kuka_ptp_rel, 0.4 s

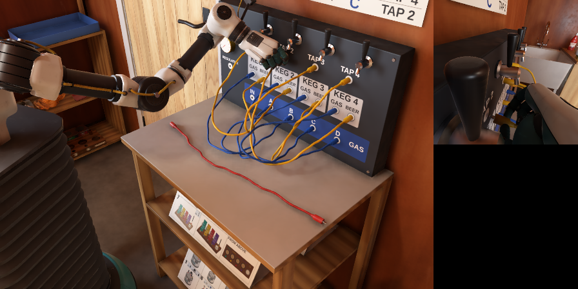R joints 55 29 60 -33 -89 100, 567 -629 247, 40 -38 -83, -46 -87 18, 2, tips 17 34 106, 19 56 109, 6 45 63, -10 43 56, -22 41 51. Torso joints 296. Base. Camera -508 -947 754, 73 37 -58, 43 -90 -4

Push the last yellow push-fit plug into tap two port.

PTP_REL {A1 1.70, A2 -0.42, A3 -3.11, A4 -0.81, A5 1.59, A6 0.48}
GRIP(0.0)
